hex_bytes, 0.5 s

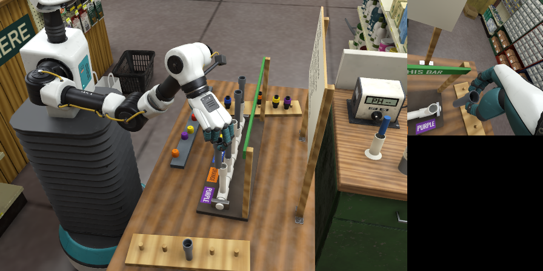R 18 604 672, 0 100 -1, 64 -1 -77, 20, tips 16 26 124, 24 61 126, 7 61 126, -10 42 56, -22 42 51. Base. Camera 906, -2 65 76, 100 3 0

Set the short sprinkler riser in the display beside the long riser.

9B26B89E0807804885F1E8008008008008008008008008008028177F6800800800800800800
